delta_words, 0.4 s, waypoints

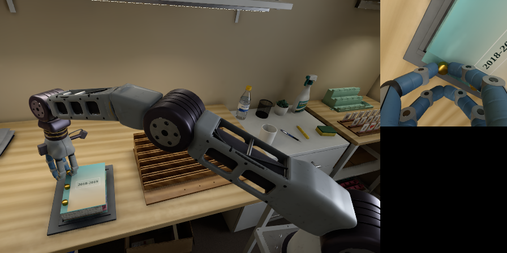R -365 583 488, -6 99 -10, 80 -1 -60, 10, tips 19 -14 146, 18 13 146, -18 5 146, -18 -6 146. Base. Camera 1458, 6 58 81, 100 -10 0

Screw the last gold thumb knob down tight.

R left 7 away 12 tipaway 1 cw 48 close 10t500511495i500482492m500480489r500519490 B500500500
